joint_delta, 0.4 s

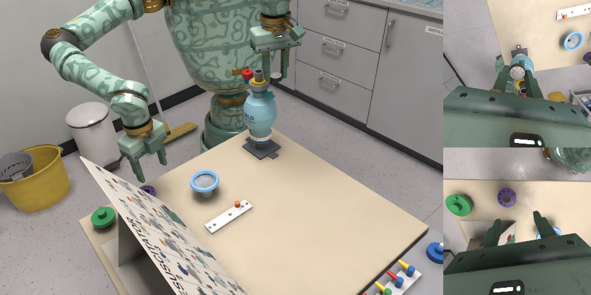R joints 79 61 -85 97 109 -95 31, 485 -356 97, 1 1 -100, -56 83 1, 66. L joints 101 11 -82 92 135 -121 -61, 455 -3 268, 0 0 -100, -5 -100 0, 33. Torso joints 315. Base. Camera 1212 -322 712, -76 16 -63, 28 95 -10

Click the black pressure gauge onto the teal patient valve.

R433510497451442590488500 L486480503505487500475495 B500500500
